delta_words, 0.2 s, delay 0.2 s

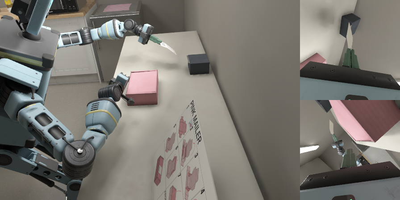R -166 569 1000, 22 24 95, -51 85 -9, 0. L 7 530 1350, 80 39 -47, 47 -88 6, 0. Base. Camera 1537, -5 57 82, 100 9 0

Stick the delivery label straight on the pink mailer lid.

R right 25 up 1 near 11 tipnear 6 cw 7 tipleft 12 open 1 L left 50 down 4 near 102 cw 4 close 1 B500500500
